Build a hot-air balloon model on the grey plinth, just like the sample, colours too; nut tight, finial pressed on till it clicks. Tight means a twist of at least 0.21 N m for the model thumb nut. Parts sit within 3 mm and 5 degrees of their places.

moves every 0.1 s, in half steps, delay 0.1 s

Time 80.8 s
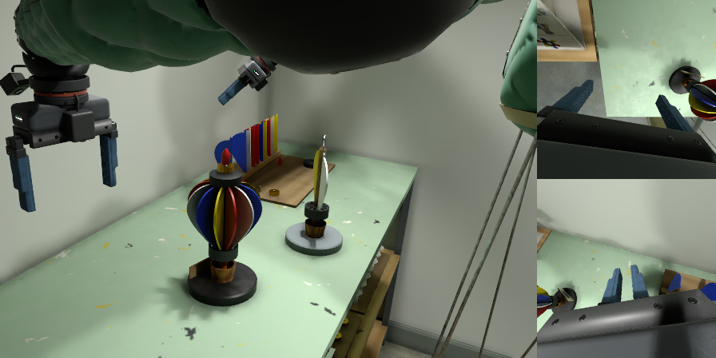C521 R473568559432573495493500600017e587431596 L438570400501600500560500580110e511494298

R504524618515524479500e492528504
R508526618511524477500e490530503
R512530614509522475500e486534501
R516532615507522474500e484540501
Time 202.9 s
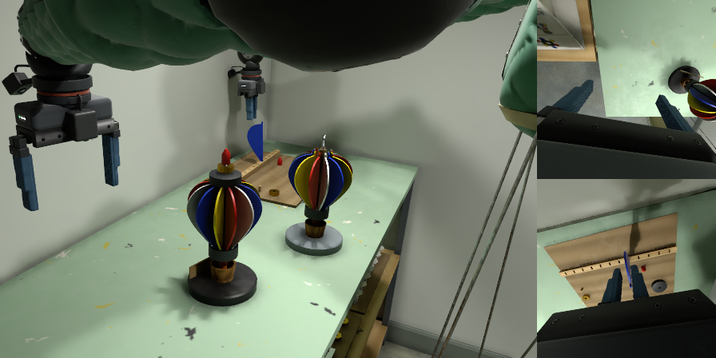C521 R492598641506600498539500592017e609510611 L439570401501600500560500580110e511494298

Re482558469
Re480550469
hold
hold
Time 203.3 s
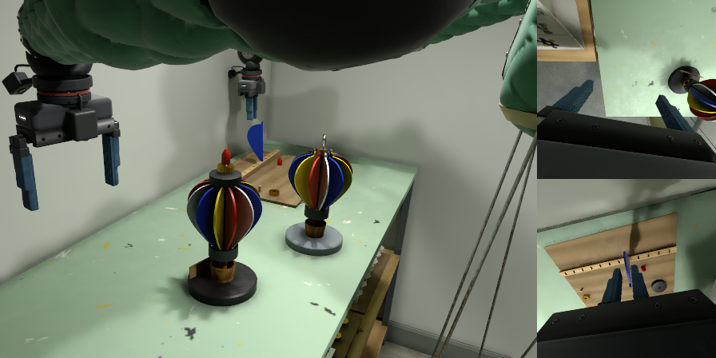C521 R492598641506600498539500592017e610518609 L439570401501600500560500580110e511494298

hold
R502498500
R504512500
R506528498
R506538498
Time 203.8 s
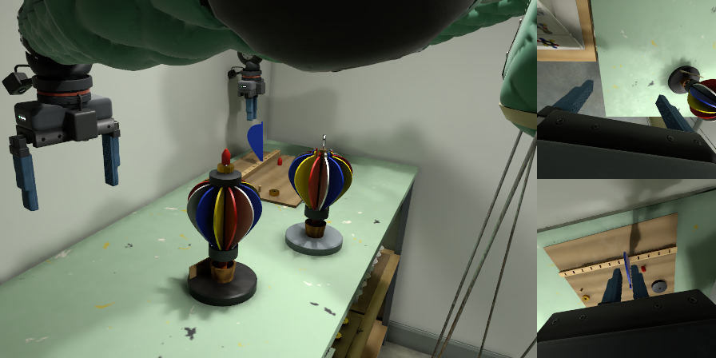C521 R493600641506600498539500592017e610520608 L439570401501600500560500580110e511494298

R504540498
R506538498
R508534498
R506518500
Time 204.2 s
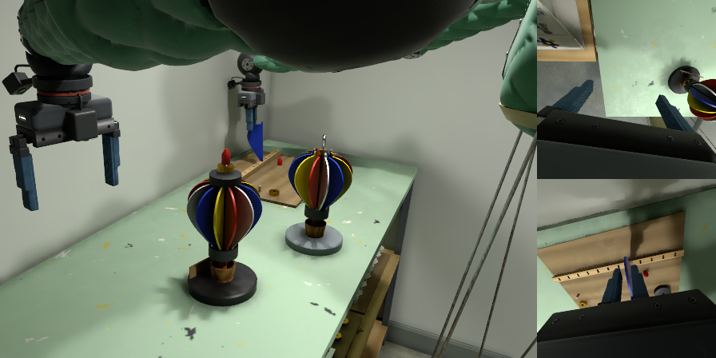C521 R493608641506600498539500592017e609523606 L439570401501600500560500580110e511494298

hold
hold
R502496500500500500483
hold
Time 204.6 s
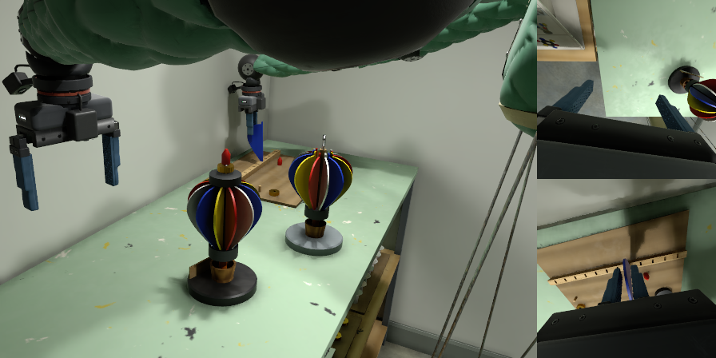C521 R493611641506600498539500592017e609524605 L439570401500600500560500580110e511494298

hold
hold
hold
hold
